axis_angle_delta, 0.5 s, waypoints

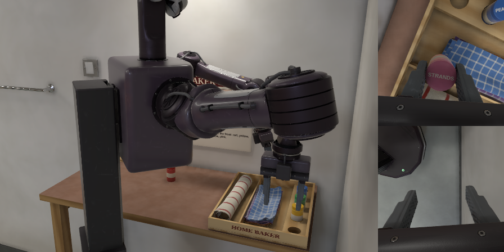R 302 -269 240, -1 0 -100, 75 -66 -1, 66. L 569 198 147, 24 -10 -97, -37 -93 1, 37. Base. Camera -194 -948 672, 33 90 -28, 94 -35 0

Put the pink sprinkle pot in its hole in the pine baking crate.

right position: 0.0 -0.1 0.0
left position: 9.6 -7.0 -2.7; rotation: 0.09 -0.12 0.99 3.5; gripper: 3.4
base: 0.0 0.0 0.0
